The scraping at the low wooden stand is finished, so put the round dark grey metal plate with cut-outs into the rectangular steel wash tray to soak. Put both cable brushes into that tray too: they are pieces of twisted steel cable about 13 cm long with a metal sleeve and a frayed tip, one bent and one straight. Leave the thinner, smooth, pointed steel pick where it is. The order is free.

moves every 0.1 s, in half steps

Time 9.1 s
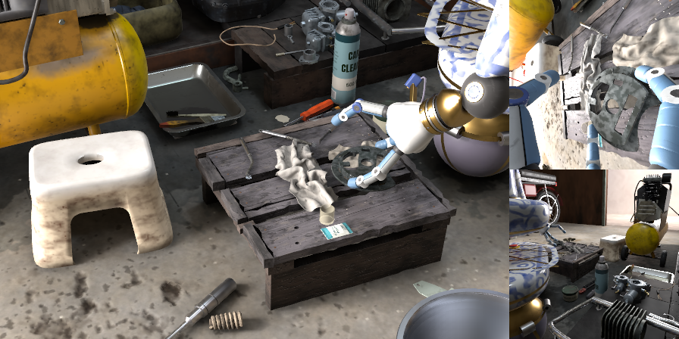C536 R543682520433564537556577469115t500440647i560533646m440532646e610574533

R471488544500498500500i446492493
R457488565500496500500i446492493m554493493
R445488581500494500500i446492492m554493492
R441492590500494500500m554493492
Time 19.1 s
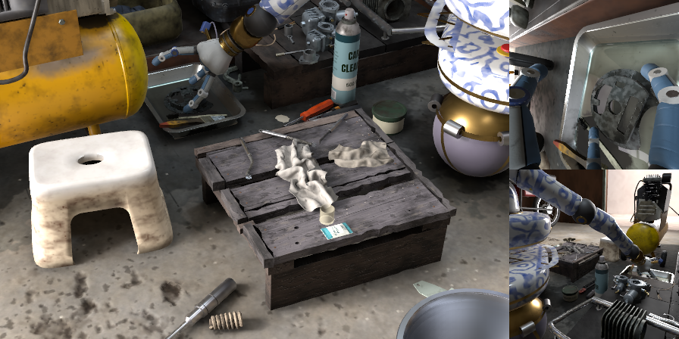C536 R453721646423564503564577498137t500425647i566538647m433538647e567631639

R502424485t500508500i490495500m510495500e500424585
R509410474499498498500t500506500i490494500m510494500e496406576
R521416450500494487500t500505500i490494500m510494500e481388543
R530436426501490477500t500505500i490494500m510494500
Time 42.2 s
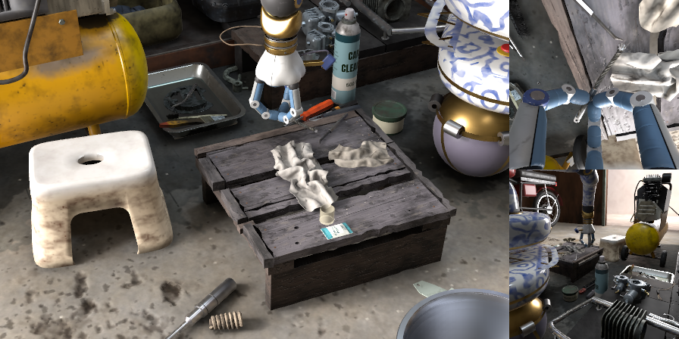C536 R510692561500600501463501407004t500484633i505504633m494504633e552585614

R479480535506474505500
R474480545508468506500
R471484550510466505500
R470492553510464505500
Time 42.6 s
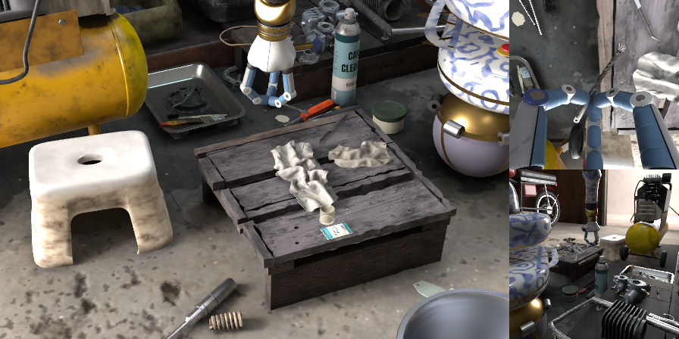C536 R505688570495600506484505401004t500484633i505504633m494504633e552582618

R468498555510464505500
R468502555511464507500
R468502553511464507500e503502524
R468502553511464507500
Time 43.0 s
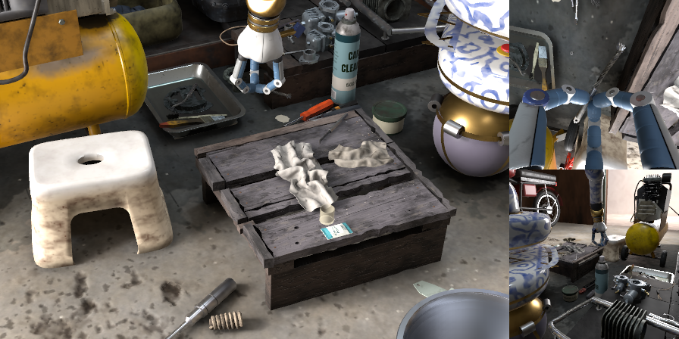C536 R498688582489599511510512401004t500484633i505504633m494504633e553582623

R468506555511464507500
R470508555511466507500
R470510553509466508500
R470512553509464508500
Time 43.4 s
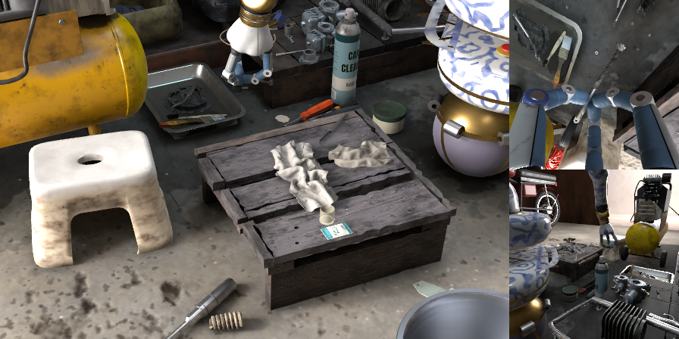C536 R491690594480597514535520408004t500484633i505504633m494504633e554582628

R470514553511464507500
R472518552511464507500
R471520550511464507500e505516525
R471522550511466507500e506522527
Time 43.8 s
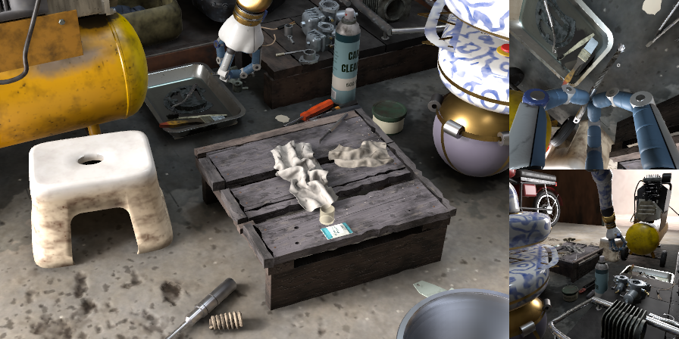C536 R484694605472595515557529423004t500484633i505504633m494504633e554585633

R473524550508466506500e505522525
R473528550508464506500e504524522
R472530548509464508500e504524520
R472532548509464510500
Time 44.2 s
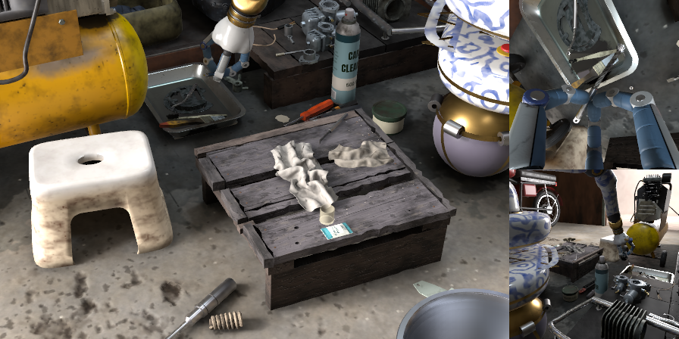C536 R478699614466593513572535440004t500484633i505504633m494504633e555591638

R474534547511466507500
R474534547511464507500
R474536547509464508500
R472536548509464508500
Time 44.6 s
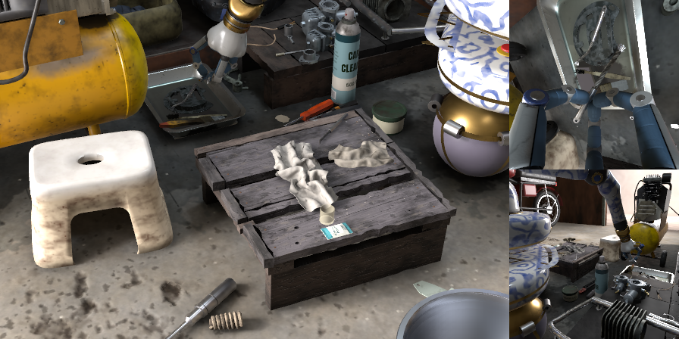C536 R472707626457590509584543467004t500484633i505504633m494504633e557599641

R472536546509464508500
R473538543509466508500
R478546538509470508500
R482552530506476507500
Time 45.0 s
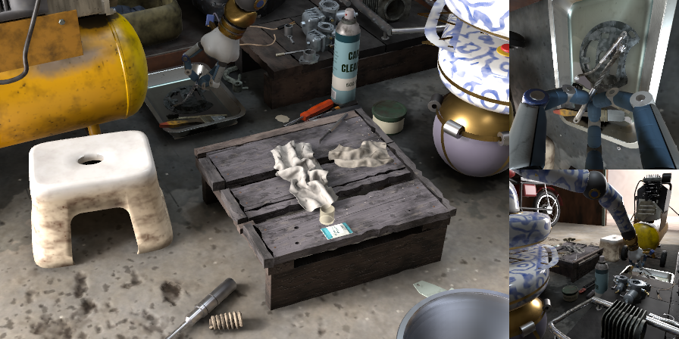C536 R466716635452588503587548492004t500484633i505504633m494504633e560612643

R487554520504488505500
R493552511
R495542504501500502500
R501532502
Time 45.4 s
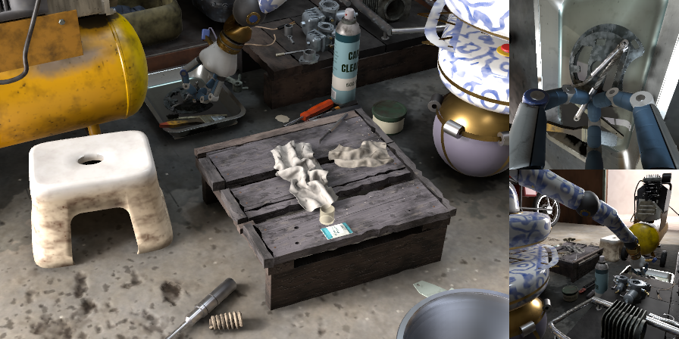C536 R464726637450587501587550497004t500484633i505504633m494504633e564627636

R502518501
R500506500
hold
hold
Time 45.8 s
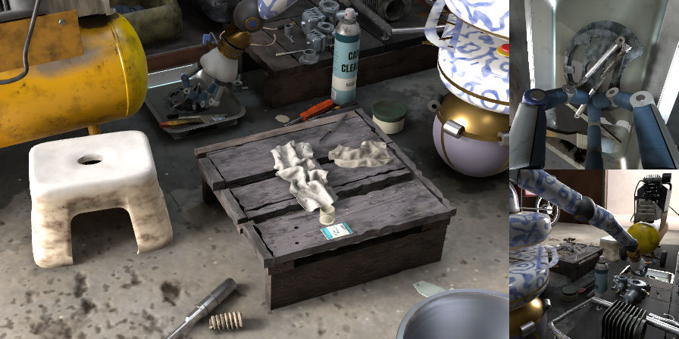C536 R465729638450587501586550497004t500484633i505504633m494504633e564631633

hold
hold
R500498500t500503498i496497497m504498497
Rt500499500i499500500m501500500
R498496501i501500500m499500500
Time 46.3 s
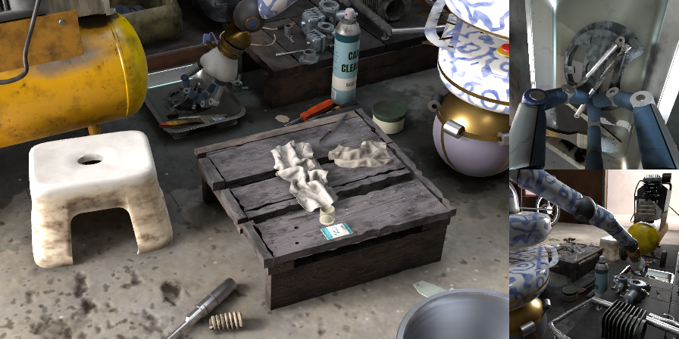C536 R465729638450586501586550497005t500484633i506504634m493504633e564630633

Rt500498500i501501500m499501500
R500496500t500496500i506504499m494504499
R499494498t500491500i511507499m489507500
R499478498t500494500m490506500
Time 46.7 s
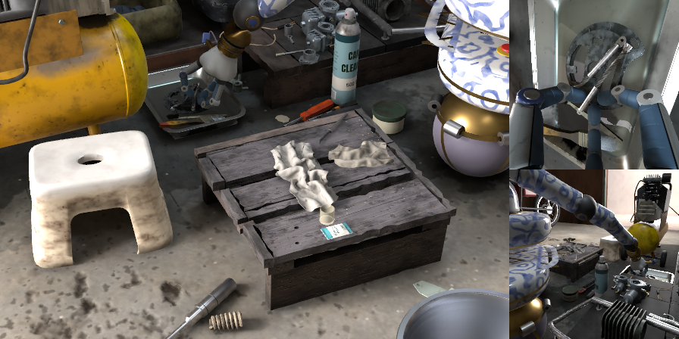C536 R464728637450586501586550497016t500479633i511507633m488507632e564629634

R499460498t500498499i507504500
R508438500t500502499e487416560
R516422497e490396564
R528412496e492382557
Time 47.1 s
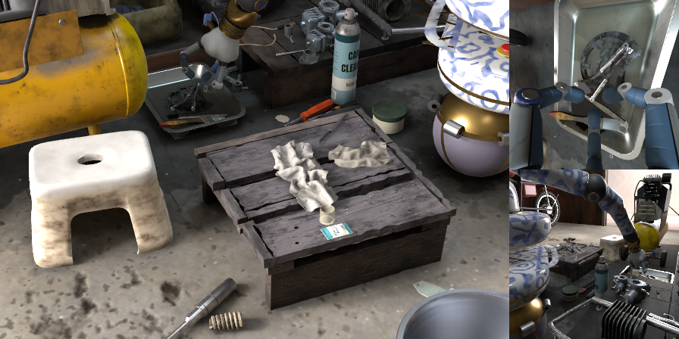C536 R466714637449586502586551497027t500478632i518511633m482511633e561613645

R538414495
R540424494
R536436496499500496500
R525452495
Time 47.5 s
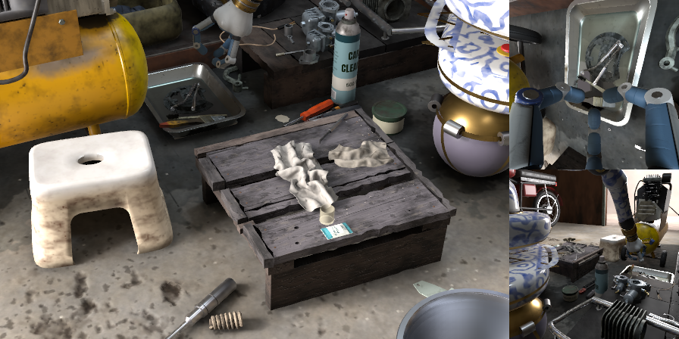C536 R473700636449586502586551497027t500478632i518511633m482511633e562590653

R517466495
R509484495
R503494497
hold
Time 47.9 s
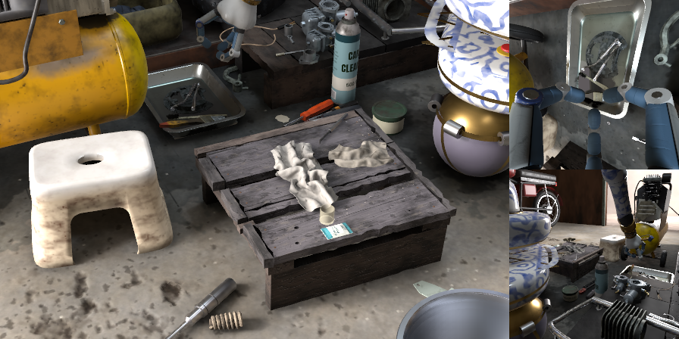C536 R476696636450587502587550497027t500478632i518511633m482511633e562585654

hold
hold
hold
hold
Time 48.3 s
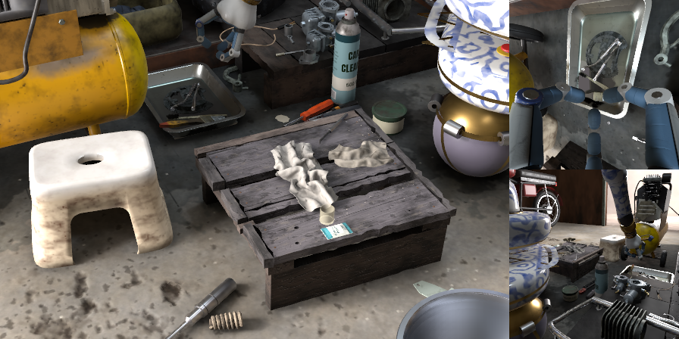C536 R476695636450587502587550497027t500478632i518511633m482511633e562585654

hold
hold
hold
hold
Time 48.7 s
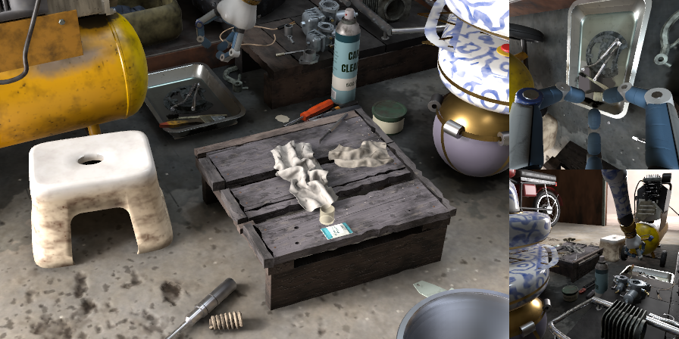C536 R476695636450587502587550497027t500478632i518511633m482511633e562585654

done
